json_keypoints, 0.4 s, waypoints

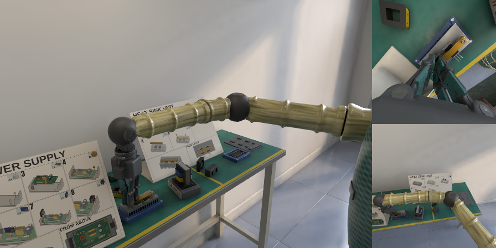R 829 178 67, 0 0 -100, -100 -5 0, 8. Base. Camera 359 738 566, 40 -85 -33, -91 -42 -2
{"arm": {"points": [829.6, 178.1, 187.4, 843.4, 178.7, 67.4, 815.4, 177.4, 67.4]}, "base": [0.0, 0.0, 0.000]}

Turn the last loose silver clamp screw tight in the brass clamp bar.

{"arm": {"points": [817.5, 182.9, 187.2, 825.7, 175.9, 67.3, 810.3, 188.6, 67.1]}, "base": [-0.1, 0.0, 0.001]}
